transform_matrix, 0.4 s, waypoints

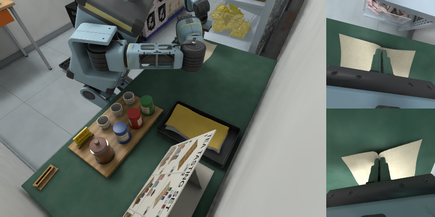R 361 141 42, 5 14 -99, -91 41 1, 2. L 447 331 42, 11 22 -97, 91 -41 1, 2. Base. Camera 401 -810 729, -13 61 -78, 99 15 -4
right matrix: -0.406 -0.912 0.054 0.361 -0.902 0.409 0.137 0.141 -0.147 0.007 -0.989 0.042; gripper: 0.002
left matrix: 0.396 0.912 0.109 0.447 0.885 -0.411 0.221 0.331 0.246 0.009 -0.969 0.042; gripper: 0.002
base: 0.000 0.000 0.000

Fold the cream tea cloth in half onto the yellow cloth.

right matrix: -0.420 -0.906 0.056 0.361 -0.896 0.424 0.129 0.138 -0.141 0.004 -0.990 0.078; gripper: 0.000
left matrix: 0.413 0.904 0.113 0.451 0.877 -0.428 0.219 0.327 0.246 0.009 -0.969 0.078; gripper: 0.000
